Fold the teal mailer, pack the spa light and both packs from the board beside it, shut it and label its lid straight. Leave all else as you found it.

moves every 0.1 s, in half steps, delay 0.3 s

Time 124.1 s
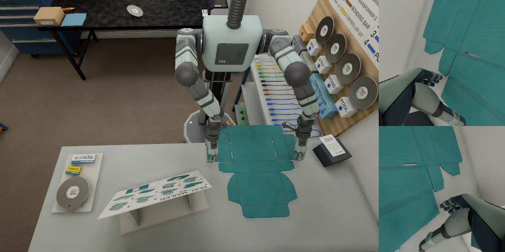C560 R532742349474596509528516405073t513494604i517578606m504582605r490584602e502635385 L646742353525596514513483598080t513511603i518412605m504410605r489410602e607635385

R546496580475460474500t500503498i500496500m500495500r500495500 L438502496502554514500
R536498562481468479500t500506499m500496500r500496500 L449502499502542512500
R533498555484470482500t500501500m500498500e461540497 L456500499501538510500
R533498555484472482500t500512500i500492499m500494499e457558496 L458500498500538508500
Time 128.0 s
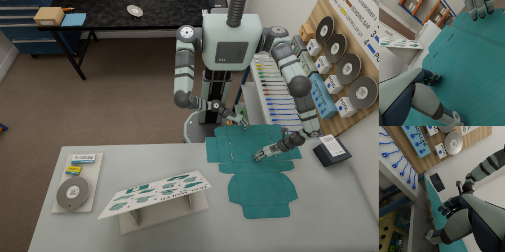C560 R581749391542583463580447471047t515508605i518567605m504568605r490568602e498678388 L606750349497600499598503520080t512511603i518411604m503410605r489410602e618653384

R504472432521512508500t493512499 Lm502498501
R504490424516514510500t492513499 Lt501495501m503498501
R503502428510516512500t492513499 Lt501496501m504500501
R501512441508516512500t493512499 Lm503501501
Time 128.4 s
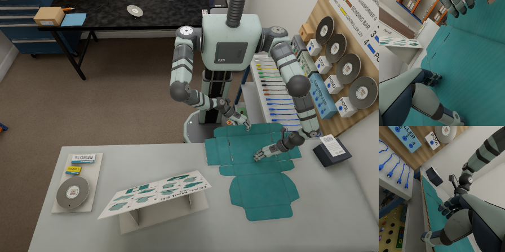C560 R581737384534591477579458456052t517503604i518568605m504568605r490568602e495659384 L605750348499600498598502521080t513510603i518411604m499410605r489410602e617652384

R499522456505514511500t494511499 Lt500497500
R499526469504510507500 Lt500498500m504502502
R499524477504508505500
R500516485t497504500 Lm505503502
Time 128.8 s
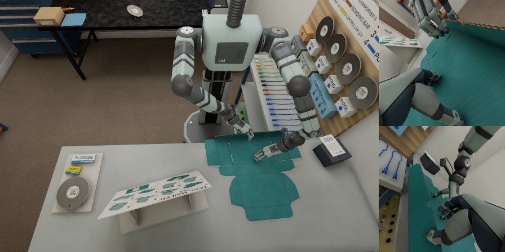C560 R582737371525595482576469443044t513511604i518568605m504568605r490568602e498651384 L606750348498600498598502521080t513508603i518411604m500408605r489410602e617652384

R500510494501502502500t497503500
R498508494t498502501 Lm505504502
Rt499501501 Lm506504502
Rt500500501
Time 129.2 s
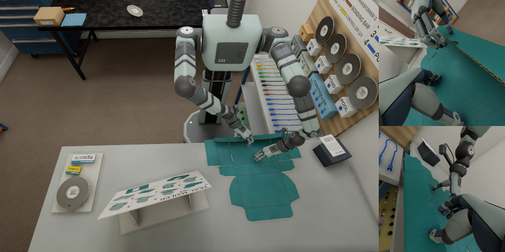C560 R582740367520597484574474438040t510515604i518568605m504568605r490568602e500652383 L606750348498600498598502521080t513509603i518411604m500408605r489410602e617652384

Lm506505502
Rt500499500 Lm507505502
Rt500499500
R496504501498498499500t500498500 Lt499497500m507506502
R496488514494492495500t500498500 Lm508506502
